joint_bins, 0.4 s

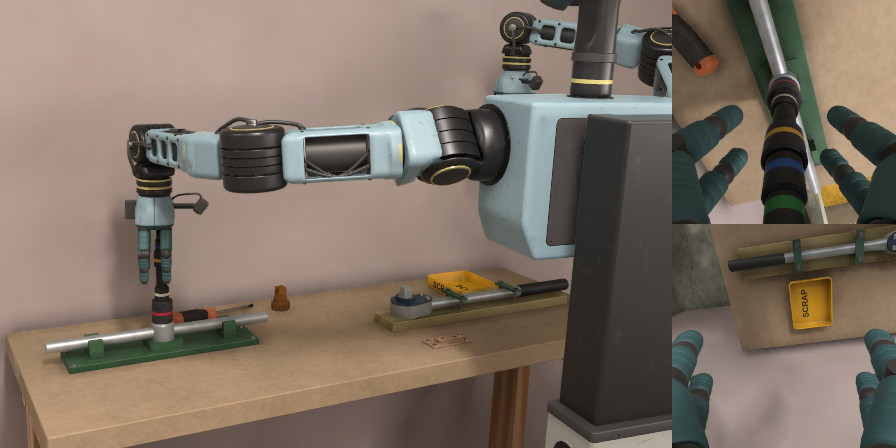R joints 123 30 -111 71 -62 97 128, 539 -184 365, 0 0 -100, 0 100 0, 112, tips 19 -66 131, 19 66 131, -19 66 131, -19 -66 131. L joints 54 83 -55 72 87 -87 -23, 416 598 153, 0 0 -100, -98 18 0, 59, tips 19 38 131, 19 -37 131, -19 -37 131, -19 37 131. Torso joints 781. Base. Camera -997 817 568, 91 -36 -23, -36 -93 3

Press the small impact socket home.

129 130 128 132 128 127 129 255 128 128 128 128 128 128 128 128 128 128 128 128 155 139 152 147 124 77 136 160 128 128 128 128 128 128 128 128 128 128 128 128 129 128 128 128
